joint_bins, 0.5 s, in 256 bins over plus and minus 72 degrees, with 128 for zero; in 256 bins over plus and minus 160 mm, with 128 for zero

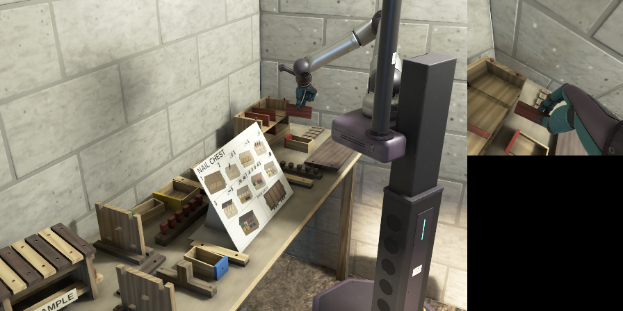R joints 45 66 63 104 71 -70 -47, 585 -75 178, 16 12 -98, 43 -90 -5, 3, tips 15 37 125, 24 55 126, 7 55 126, -10 42 57, -22 42 51. Torso joints 822. Base. Camera -1007 1295 930, 76 -49 -43, -55 -83 -3

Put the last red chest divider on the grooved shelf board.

112 139 129 95 140 129 111 0 128 128 128 128 128 128 128 128 128 128 128 128 128 128 128 129 128 128 128
